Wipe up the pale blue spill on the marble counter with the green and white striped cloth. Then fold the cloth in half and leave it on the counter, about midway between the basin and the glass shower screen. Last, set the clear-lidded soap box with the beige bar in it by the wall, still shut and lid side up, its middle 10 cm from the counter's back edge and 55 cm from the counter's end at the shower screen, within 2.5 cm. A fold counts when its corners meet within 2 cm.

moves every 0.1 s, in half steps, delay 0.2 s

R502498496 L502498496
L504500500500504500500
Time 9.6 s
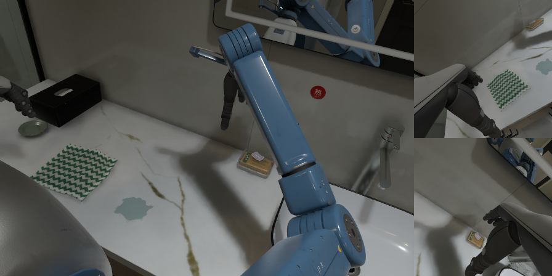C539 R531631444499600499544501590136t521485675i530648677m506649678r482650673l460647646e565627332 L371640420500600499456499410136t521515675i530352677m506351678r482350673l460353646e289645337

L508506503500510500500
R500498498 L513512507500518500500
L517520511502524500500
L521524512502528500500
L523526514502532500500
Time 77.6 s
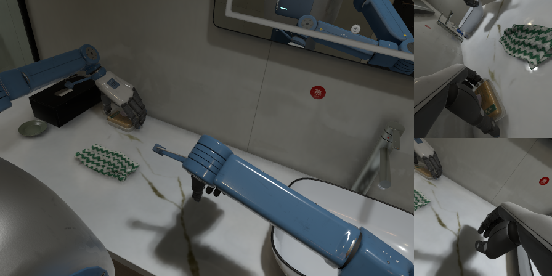C539 R508668395487599505544501590021t521546677i530588678m505587678r482588673l461591655e593620295 L428695516509598519410500544133t521510677i531355678m506356679r482359673l461363651e360617419

L485414467
L476420448t500502500e429484490
L470430434l500501501
L466444431m500500499
L470452434l500501501
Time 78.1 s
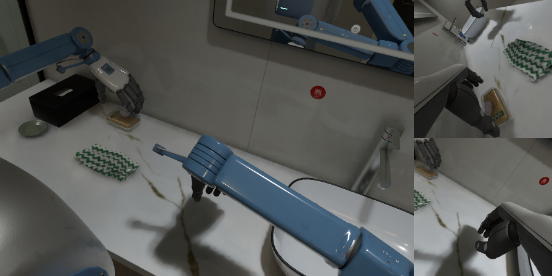C539 R508668395487599505544501590021t521546677i530588678m505587678r482588673l461591655e593620295 L424675508509598520410499544135t521511676i530355678m506356679r482355673l460356647e340613415

L475460442l500499499
L480466452
L483474463
L488480475
L495488484
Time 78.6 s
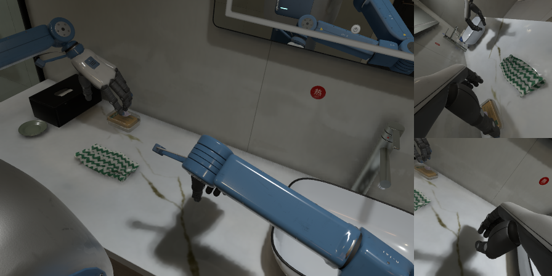C539 R508668395487599505544501590021t521546677i530588678m505587678r482588673l461591655e593620295 L417664493509598520410499544135t521512676i530355678m506356678r482355673l461360650e324611408

hold
L502498496
hold
hold
hold
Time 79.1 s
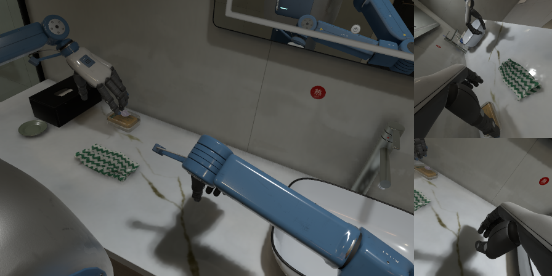C539 R508668395488599505544501590021t521546677i530588678m505587678r482588673l461591655e593620295 L416663491509598519410500544135t521512676i530355678m506356678r482355673l462361650e322611408

hold
L504496496
hold
hold
hold
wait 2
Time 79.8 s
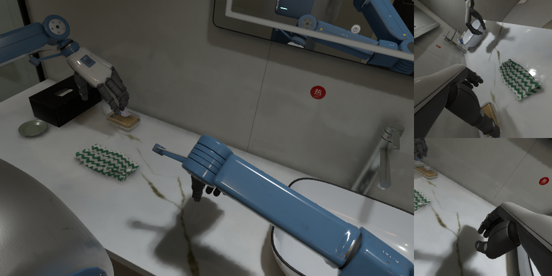C539 R508668395488599505544501590021t521546677i530588678m505587678r482588673l461591655e593620295 L416663491509598519410500544135t521512676i530355678m506356678r482355673l462361650e322611408

hold
hold
hold
hold
hold
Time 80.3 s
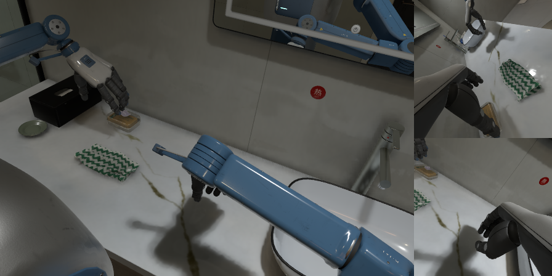C539 R508668395488599505544501590021t521546677i530588678m505587678r482588673l461591655e593620295 L416663491509598519410500544135t521512676i530355678m506356678r482355673l462361650e322611408

hold
hold
hold
hold
hold
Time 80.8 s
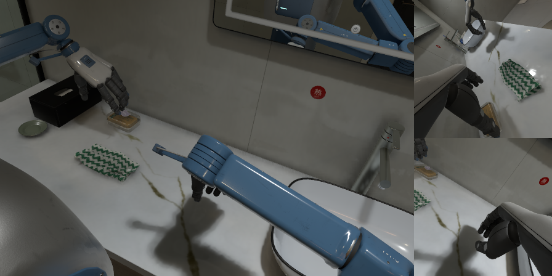C539 R508668395488599505544501590021t521546677i530588678m505587678r482588673l461591655e593620295 L416663491509598519410500544135t521512676i530355678m506356678r482355673l462361650e322611408

done
